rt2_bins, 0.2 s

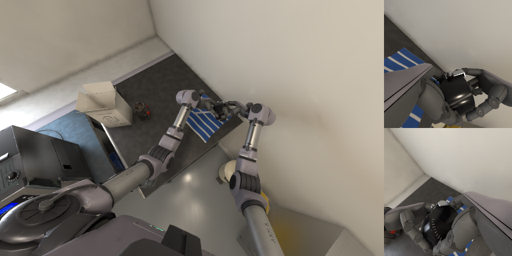R 616 -24 252, -31 78 -54, 93 13 -34, 84, tips 15 -2 124, 25 97 126, 5 97 125, -11 40 60, -27 38 55. L 607 7 240, -24 -90 -36, -85 1 52, 86, tips 15 0 125, 25 -101 126, 5 -101 125, -15 -96 122, -38 -94 107. Base. Head 21 69. Camera 212 20 909, 34 13 -93, 36 -93 0

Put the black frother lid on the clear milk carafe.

0 128 128 128 128 128 128 71 128 128 128 128 128 128 128 128 128 128 129 127 128 129 127 128 128 128 128 128 128 64 124 158 134 129 112 127 128 115 128 128 128 128 128 128 128 128 128 128 128 128
